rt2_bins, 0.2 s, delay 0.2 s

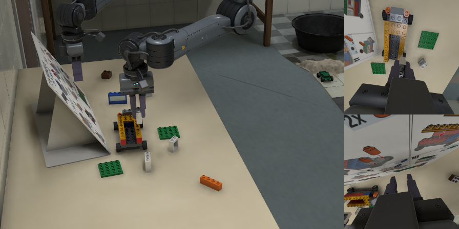R 268 -242 137, 0 0 -100, -69 -73 0, 29. L 347 64 121, -1 0 -100, -63 77 0, 15. Base. Camera 1465 940 925, -72 -49 -50, -55 84 -3

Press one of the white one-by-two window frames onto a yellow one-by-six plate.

0 128 128 128 128 128 128 176 129 129 122 128 128 128 254 128 128 128
